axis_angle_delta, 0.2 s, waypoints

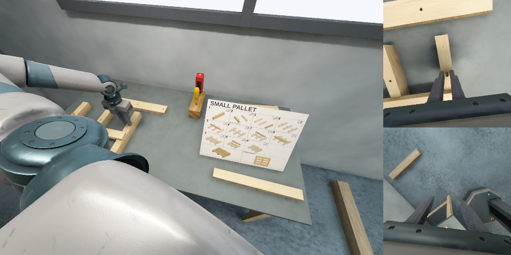R 423 -542 278, 0 0 -100, -91 40 0, 76. L 301 643 70, 0 0 -100, 40 -92 0, 16. Base. Head 37 54. Camera 111 44 729, 47 36 -81, 61 -80 0

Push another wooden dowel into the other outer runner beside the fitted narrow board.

right position: 0.0 0.0 0.0; rotation: 0.45 0.34 0.82 0.8
left position: 0.0 0.0 0.0; rotation: -0.62 -0.76 -0.17 0.2
base: 0.0 0.0 0.0
head: -0.3 0.0
